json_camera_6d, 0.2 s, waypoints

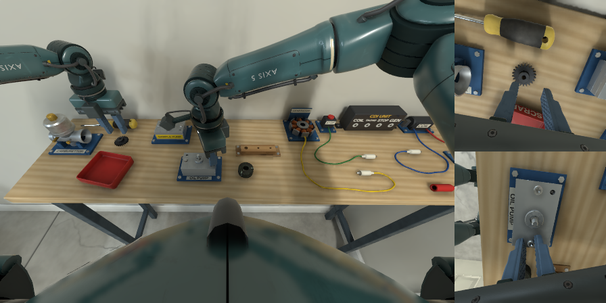R -42 17 481, 0 65 76, -33 -72 61, 14. L -341 -69 547, 1 65 76, 100 1 -1, 34. Base. Head 0 50. Camera 1335, 0 -64 -77
{"right": {"position": [-0.042, 0.017, 0.481], "rotation": [-0.943, 0.254, -0.214, -0.332, -0.718, 0.611], "gripper": 0.014}, "left": {"position": [-0.341, -0.069, 0.547], "rotation": [0.014, -0.761, 0.648, 1.000, 0.008, -0.013], "gripper": 0.034}, "base": [0.000, 0.000, 0.000], "head": [0.001, 0.872]}

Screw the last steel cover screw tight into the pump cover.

{"right": {"position": [-0.042, 0.016, 0.481], "rotation": [-0.330, 0.723, -0.607, -0.944, -0.250, 0.215], "gripper": 0.014}, "left": {"position": [-0.342, -0.069, 0.547], "rotation": [0.018, -0.762, 0.647, 1.000, 0.012, -0.014], "gripper": 0.034}, "base": [0.001, 0.000, -0.001], "head": [0.001, 0.871]}
